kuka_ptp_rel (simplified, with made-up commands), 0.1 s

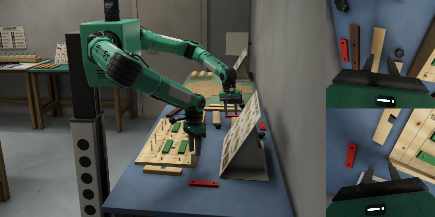R joints 85 62 -118 113 -106 62 22, 479 -336 93, 1 0 -100, -55 83 0, 45. L joints 71 38 -93 90 70 -72 -35, 626 197 95, 9 -1 -100, -100 1 -9, 40. Torso joints 796. Base. Camera 617 -1685 681, -18 94 -29, 98 18 -3

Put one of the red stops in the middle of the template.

R: PTP_REL {A1 -0.44, A2 0.98, A3 0.14, A4 -3.42, A5 1.33, A6 -0.96, A7 2.90}
L: PTP_REL {A1 -0.10, A2 -2.20, A3 0.49, A4 -6.49, A5 0.98, A6 1.33, A7 -4.23}
